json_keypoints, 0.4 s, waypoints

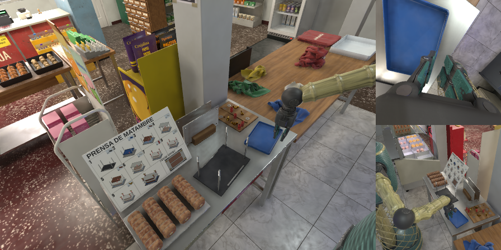R 555 -477 939, -1 0 -100, -98 -21 1, 22. Base. Camera 275 301 1722, 59 -43 -69, -65 -76 -8
{"arm": {"points": [555.9, -477.2, 1058.8, 575.6, -472.0, 938.6, 534.1, -481.2, 939.0]}, "base": [0.0, 0.0, 0.000]}

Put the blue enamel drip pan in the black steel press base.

{"arm": {"points": [564.0, -484.8, 1001.3, 584.0, -479.5, 881.2, 542.5, -488.7, 881.4]}}
